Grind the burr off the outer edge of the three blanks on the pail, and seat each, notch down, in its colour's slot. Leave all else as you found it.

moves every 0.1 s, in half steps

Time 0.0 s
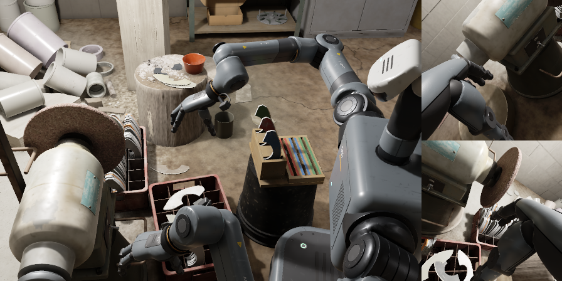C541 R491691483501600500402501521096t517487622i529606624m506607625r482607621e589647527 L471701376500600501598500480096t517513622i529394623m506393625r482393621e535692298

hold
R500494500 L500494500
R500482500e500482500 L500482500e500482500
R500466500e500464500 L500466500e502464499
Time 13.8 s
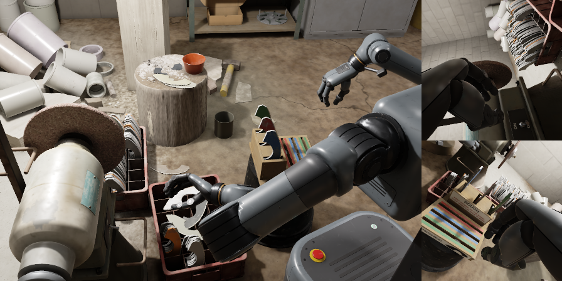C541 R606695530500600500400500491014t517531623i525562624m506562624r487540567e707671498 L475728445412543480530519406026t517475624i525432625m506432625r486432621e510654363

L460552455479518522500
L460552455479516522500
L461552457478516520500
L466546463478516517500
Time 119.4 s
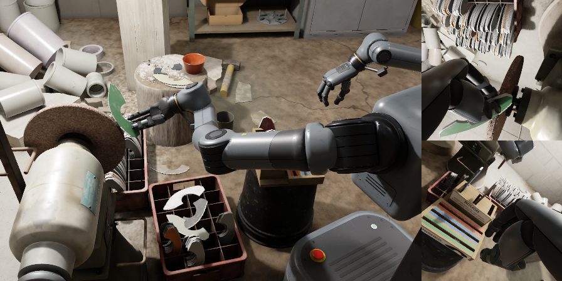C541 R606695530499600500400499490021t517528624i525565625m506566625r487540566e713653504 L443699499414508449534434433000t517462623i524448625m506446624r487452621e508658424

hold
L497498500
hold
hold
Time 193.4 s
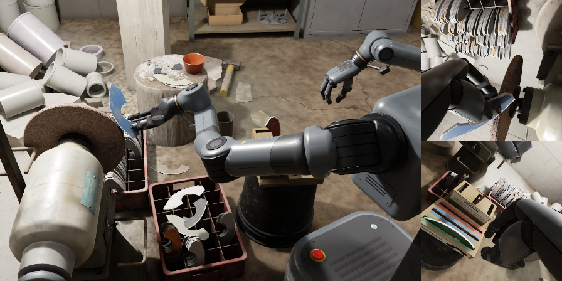C541 R608693530500600500400500491015t517531623i525563624m506562624r487540566e713655503 L443699499411505454529429436000t517463623i524448624m506447624r487452621e509663422

hold
hold
hold
hold
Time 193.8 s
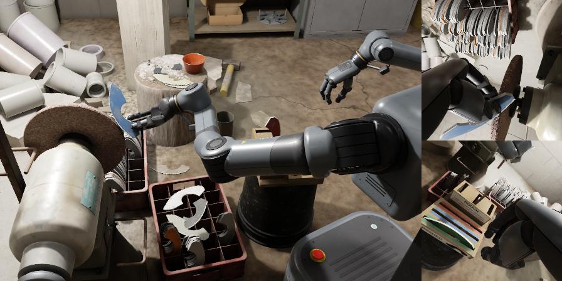C541 R608693530500600500400500491015t517531623i525563624m506562624r487540566e713655503 L443699498411505454529429436000t517463623i524448624m506447624r487452621e509663422

hold
hold
hold
L498500501498494504500
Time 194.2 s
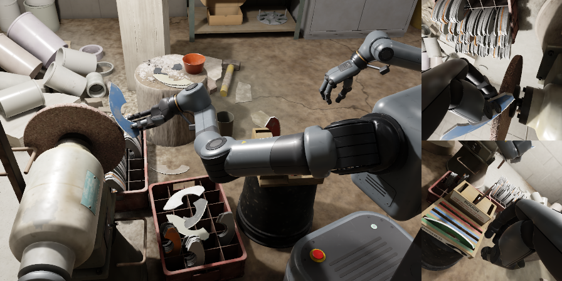C541 R608693530500600500400500491015t517531623i525563624m506562624r487540566e713655503 L443699498412505454530429436000t517463623i524448624m506447624r487452621e509663422

L497500502498490507500
hold
L500500500500498503500
hold
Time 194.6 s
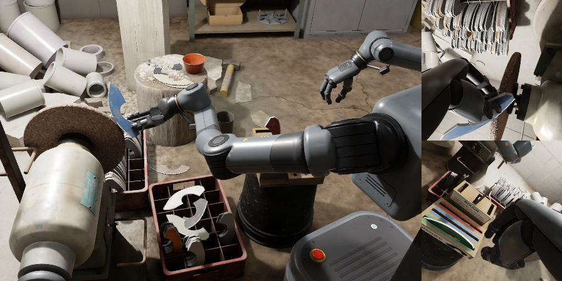C541 R608693530500600500400500491015t517531623i525563624m506562624r487540566e713655503 L443699499413501450535429438000t517463623i524448624m506447624r487452621e511663425

hold
hold
hold
hold
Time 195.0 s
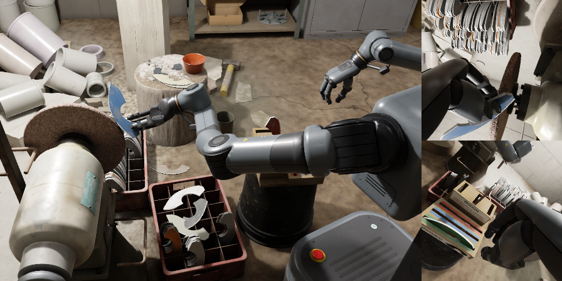C541 R608693530500600500400500491015t517531623i525563624m506562624r487540566e713655503 L443699499413501450535429438000t517463623i524448624m506447624r487452621e511663425

hold
hold
hold
hold
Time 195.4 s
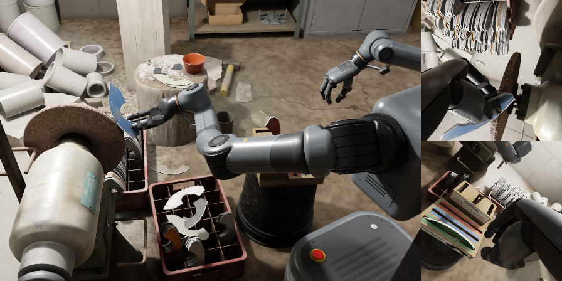C541 R608693530500600500400500491015t517531623i525563624m506562624r487540566e713655503 L443699499413501450535429438000t517463623i524448624m506447624r487452621e511663425

hold
hold
hold
hold
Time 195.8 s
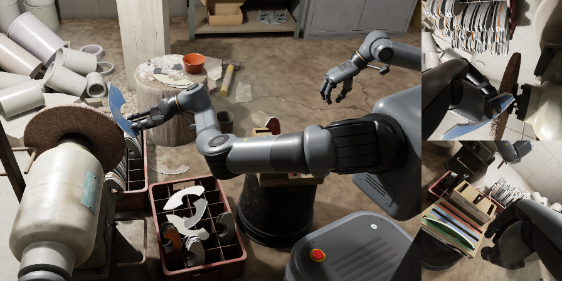C541 R608693530500600500400500491015t517531623i525563624m506562624r487540566e713655503 L443699499413501450535429438000t517463623i524448624m506447624r487452621e511663425

hold
L500500500500500497500
hold
L499498498
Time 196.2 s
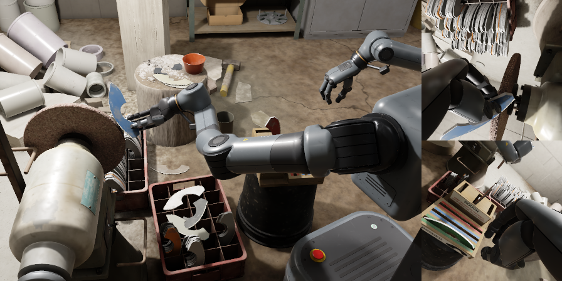C541 R608693530500600500400500491015t517531623i525563624m506562624r487540566e713655503 L443699499413502450534429438000t518463623i524448624m506447624r487452621e511663425

hold
hold
L502500499502500499500
hold
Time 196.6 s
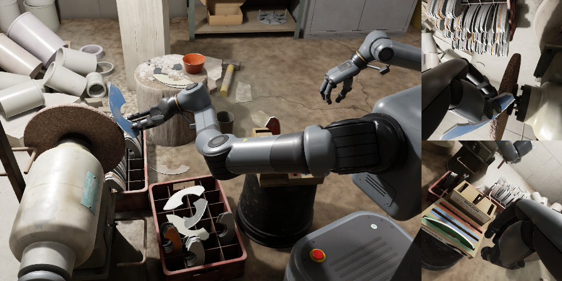C541 R608693530500600500400500491015t517531623i525563624m506562624r487540566e713655503 L443699498413503450533429438000t518463623i524448624m506447624r487452621e511663425

hold
hold
hold
hold
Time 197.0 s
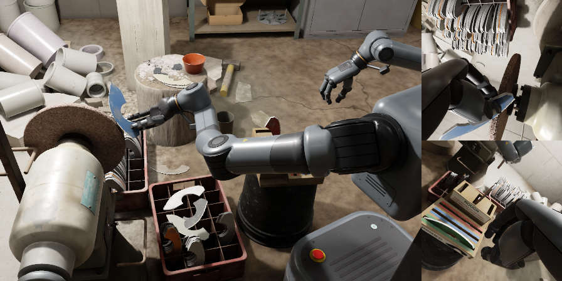C541 R608693530500600500400500491015t517531623i525563624m506562624r487540566e713655503 L443699498413503450533429438000t518463623i524448624m506447624r487452621e511663424

hold
hold
Lt505468485m500511495
hold
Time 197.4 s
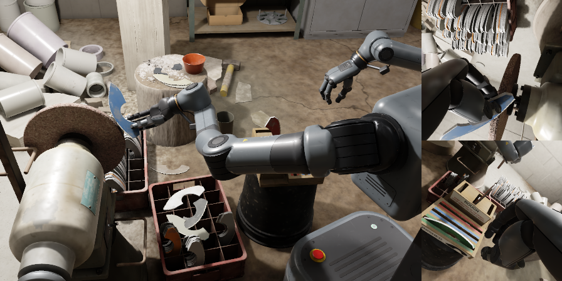C541 R608693530500600500400500491015t517531623i525563624m506562624r487540566e713655503 L443699498413503450533429438000t517463623i524448624m506447624r487452621e511663424

hold
L498500501
L495498504498500501500
L493498508497500502500
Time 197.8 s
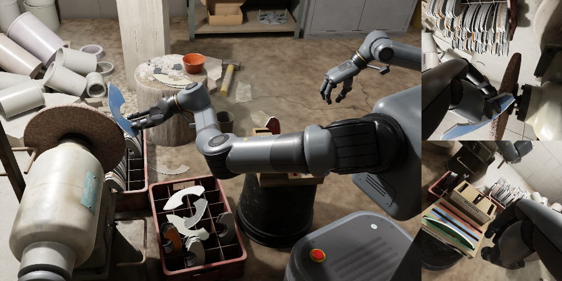C541 R608693530500600500400500491015t517531623i525563624m506562624r487540566e713655503 L442699499413502450534429438000t517463623i524448624m506447624r487452621e511663425

L493498508
L495498504500500503500
hold
hold
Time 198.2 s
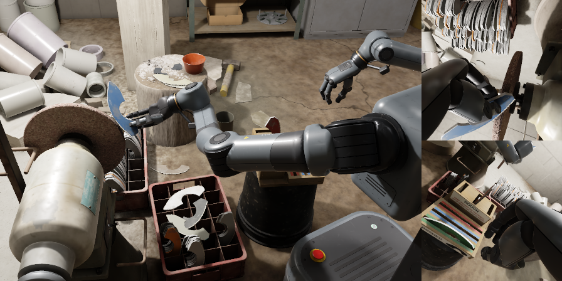C541 R608693530500600500400500491015t517531623i525563624m506562624r487540566e713655503 L442698500413500450535429439000t517463623i524448624m506447624r487452621e512663427

hold
hold
hold
hold
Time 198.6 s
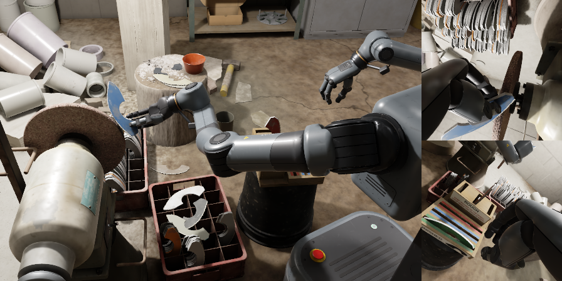C541 R608693530500600500400500491015t517531623i525563624m506562624r487540566e713655503 L442698500413500450535429439000t517463623i524448624m506447624r487452621e511663427

hold
hold
hold
L498498501502502499500
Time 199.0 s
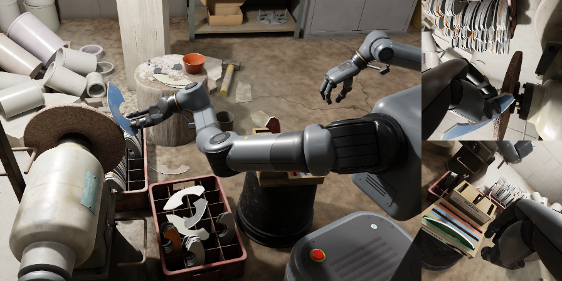C541 R608693530500600500400500491015t517531623i525563624m506562624r487540566e713655503 L442698500413500450535429439000t517463623i524448624m506447624r487452621e511663427

L498498501504502499500
L499498498504502499500
L499500498
hold
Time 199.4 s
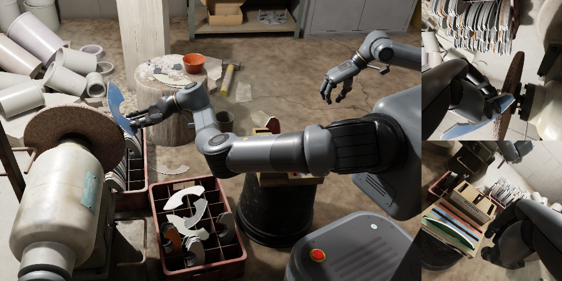C541 R608693530500600500400500491015t517531623i525563624m506562624r487540566e713655503 L441698500413502451534430437000t517463623i524448624m506447624r487452621e511663425

hold
hold
hold
L502500499
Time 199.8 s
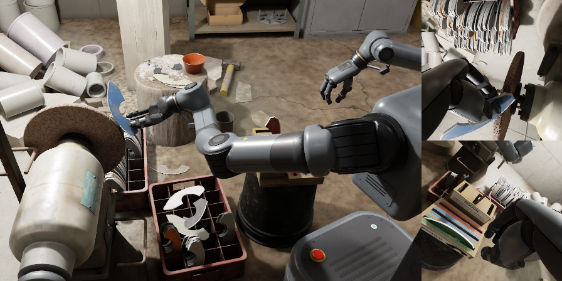C541 R608693530500600500400500491015t517531623i525563624m506562624r487540566e713655503 L441698500413502451534430437000t517463623i524448624m506447624r487452621e511663426

hold
L499500498
Li498522488m500512493
hold
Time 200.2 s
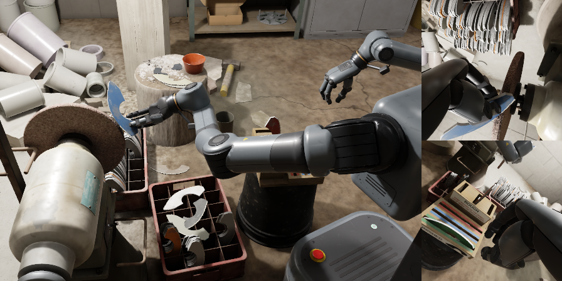C541 R608693530500600500400500491015t517531623i525563624m506562624r487540566e713655503 L441698500413502451534430437000t517463623i524448624m506447624r487452621e511663425

hold
hold
hold
hold
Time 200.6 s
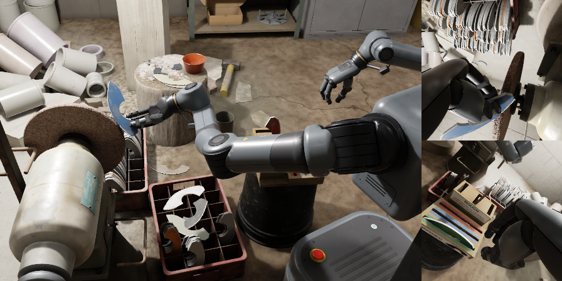C541 R608693530500600500400500491015t517531623i525563624m506562624r487540566e713655503 L441698500413502451534430437000t517463623i524448624m506447624r487452621e511663425

hold
hold
L504498502500502500500
L507496502500504500500
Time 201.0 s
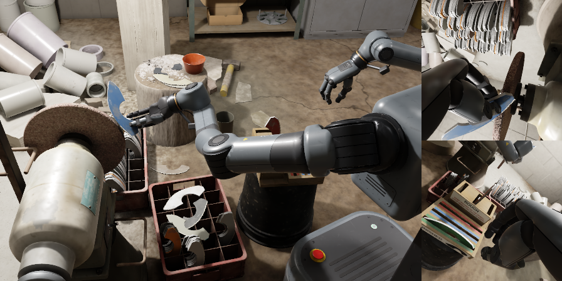C541 R608693530500600500400500491015t517531623i525563624m506562624r487540566e713655503 L442698500412502452533430436000t517463623i524448624m506447624r487452621e511663425

L502496503497508505500
L498498504496512511500
L494500505495514517500
L489498506492516519500
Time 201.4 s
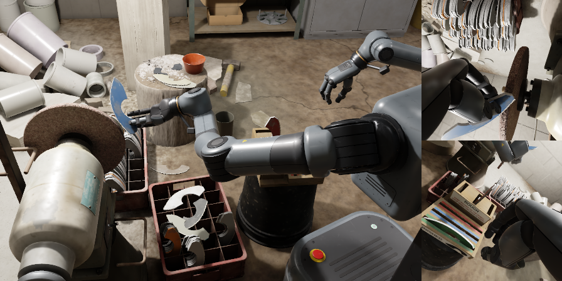C541 R608693530500600500400500491015t517531623i525563624m506562624r487540566e713655503 L441698501409492460534431436000t517463623i524448624m506447624r487452621e510663423

L488500504492514516500
L488502501494512512500
L490502497496506508500
L492502496
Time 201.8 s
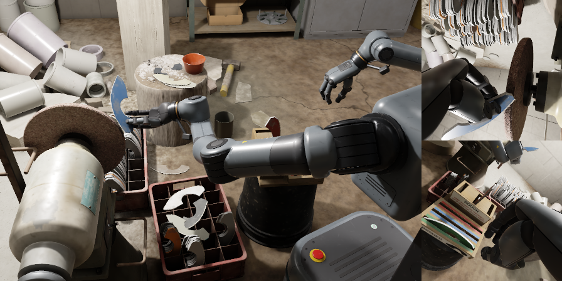C541 R608693530500600500400500491015t517531623i525563624m506562624r487540566e713655503 L439698502407484467535431436000t517463623i524448624m506447624r487452621e509663421

hold
L497500500
hold
hold
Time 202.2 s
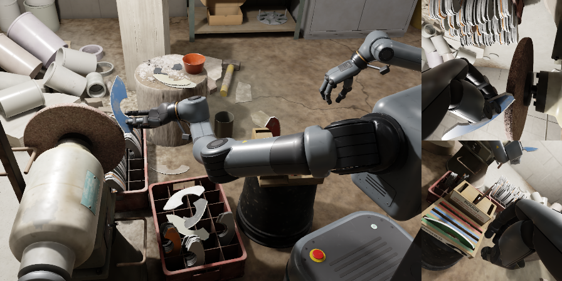C541 R608693530500600500400500491015t517531623i525563624m506562624r487540566e713655503 L439698502407484467535431436000t517463623i524449624m506447624r487452621e510663422

hold
hold
hold
hold
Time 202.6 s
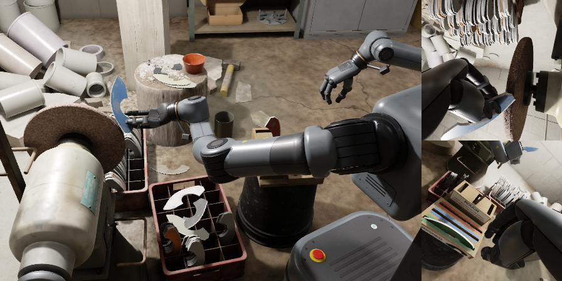C541 R608693530500600500400500491015t517531623i525563624m506562624r487540566e713655503 L438698502407484467535431436000t517463623i524449624m506447624r487452621e510663422

hold
hold
hold
hold
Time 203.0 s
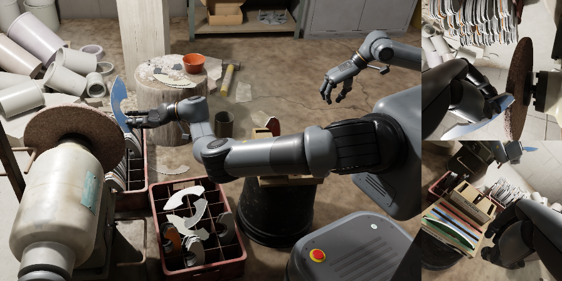C541 R608693530500600500400500491015t517531623i525563624m506562624r487540566e713655503 L438698502407484467535431436000t517463623i524449624m506447624r487452621e510663422

hold
hold
hold
L506498501
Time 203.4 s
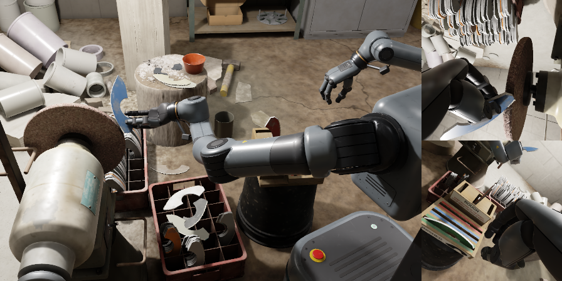C541 R608693530500600500400500491015t517531623i525563624m506562624r487540566e713655503 L438698502407483467535431437000t517463623i524449624m506447624r487452621e510663422

L511494504503502500500
L514492504510506503500
L513490500518508504500
L514490499525512506500
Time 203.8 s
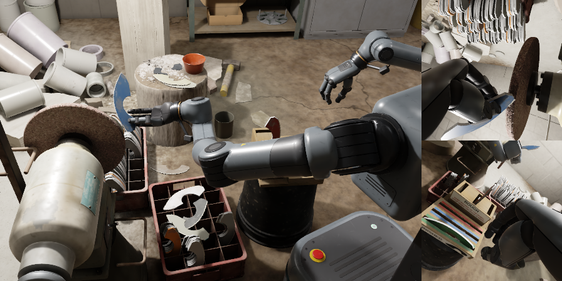C541 R608693530500600500400500491015t517531623i525563624m506562624r487540566e713655503 L441696502406485469533438429000t517463623i524449624m506447624r487452621e508663418

L513488500529514508500
L516488500529514508500e490496467
L516486500530514509500t506467484i498521489e489492470
L516488500530514509500
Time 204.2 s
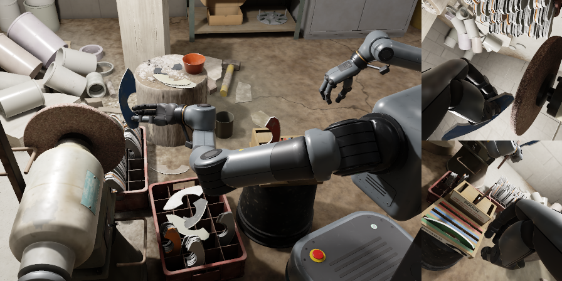C541 R608693530500600500400500491015t517531623i525563624m506562624r487540566e713655503 L444694502404486475529455416000t517463623i524449624m506447624r487452621e506662411

L514490499529512508500
L512490499525512506500
L507490499519510505500
L504494499
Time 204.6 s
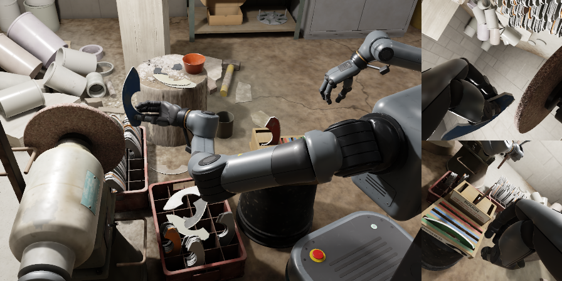C541 R608693530500600500400500491015t517531623i525563624m506562624r487540566e713655503 L446692502403486481523473407000t517463623i524448624m506447624r487452621e505662406

hold
L500500500501500502500
hold
hold
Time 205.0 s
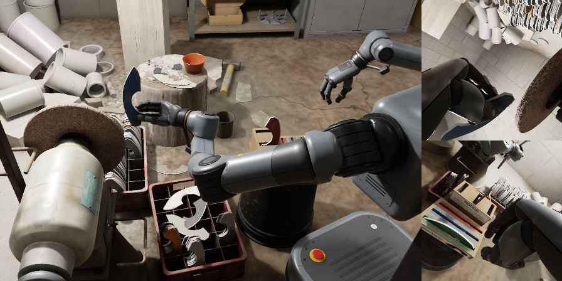C541 R608693530500600500400500491015t517531623i525563624m506562624r487540566e713655503 L447692503403485481522475406000t517463623i524448624m506447624r487452621e505662406

hold
hold
hold
hold
